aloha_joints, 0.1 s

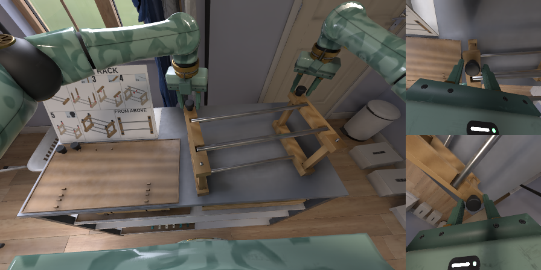R joints 82 44 -70 64 117 -118 -96, 575 -380 223, 1 0 -100, 44 90 0, 42. L joints 96 9 -95 71 125 -103 86, 523 16 223, 0 -1 -100, -15 -99 1, 42. Torso joints 387. Base. Camera 123 -4 595, 59 -3 -81, -5 -100 0
[1.680, 0.149, -1.666, 1.240, 2.187, -1.790, 1.496, 0.38, 1.439, 0.764, -1.213, 1.109, 2.034, -2.067, -1.681, 0.38, 0.387, 0.000, 0.000, 0.000]

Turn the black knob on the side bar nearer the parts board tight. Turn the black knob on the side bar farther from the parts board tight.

[1.741, 0.142, -1.762, 1.246, 2.234, -1.706, 1.994, 0.38, 1.422, 0.757, -1.174, 1.108, 2.020, -2.096, -2.212, 0.38, 0.387, 0.000, 0.000, 0.000]
